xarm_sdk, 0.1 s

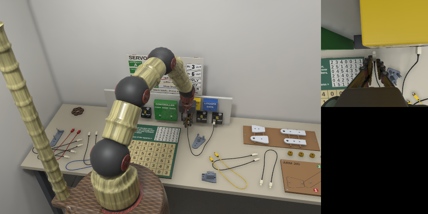R 748 -113 66, 18 1 -98, 9 -100 1, 12. Base. Camera -543 -373 1264, 74 24 -63, 27 -96 -5
arm.set_servo_cartesian([747.9, -112.6, 65.8, 179.5, -10.2, 5.1])
arm.set_gripper_position(76)
base.move(0.0, 0.0, 0.0)

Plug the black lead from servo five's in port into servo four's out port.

arm.set_servo_cartesian([751.6, -112.4, 66.0, 179.9, -9.8, 5.1])
arm.set_gripper_position(0)
